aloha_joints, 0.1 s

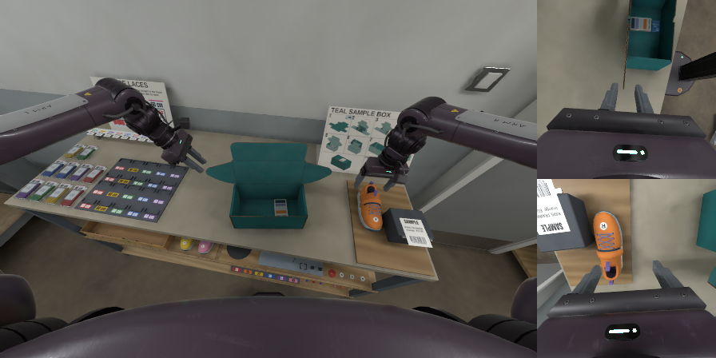R joints 107 57 -121 87 -74 10 127, 507 -372 1024, -2 0 -100, 13 99 0, 94. L joints 102 52 -109 82 -65 33 -145, 555 236 1083, 0 -49 -87, -100 0 0, 30. Torso joints 846. Base. Head 0 52. Camera 133 -1 1550, 61 0 -79, 0 -100 0
[1.773, 0.915, -1.906, 1.426, -1.126, 0.583, -2.537, 0.27, 1.860, 0.987, -2.119, 1.524, -1.285, 0.179, 2.223, 0.85, 0.846, 0.000, 0.000, 0.000, -0.001, 0.908]

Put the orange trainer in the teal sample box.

[1.775, 0.918, -1.905, 1.430, -1.128, 0.583, -2.537, 0.27, 1.888, 1.043, -2.150, 1.471, -1.283, 0.184, 2.130, 0.85, 0.845, 0.000, 0.000, 0.000, -0.002, 0.908]
